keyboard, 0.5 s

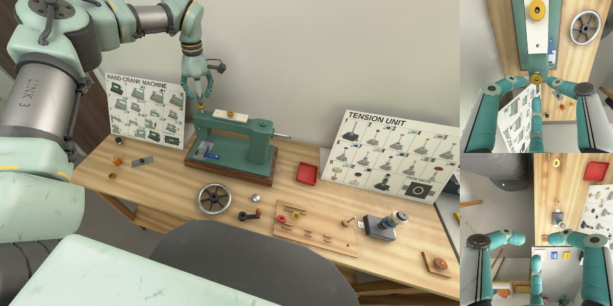R 411 296 97, 0 100 0, 72 0 69, 40, tips 0 -28 133, 24 14 133, -24 14 133. L -108 377 567, 1 100 0, 20 0 -98, 40, tips 0 28 147, 24 -14 147, -24 -14 147. Base. Head 16 51. Camera 693, 0 77 63, 100 0 0

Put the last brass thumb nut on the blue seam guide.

L> a7 r2 s3 q3 x8 thumb 0 -4 -1 index -5 3 -2 middle 4 3 -2
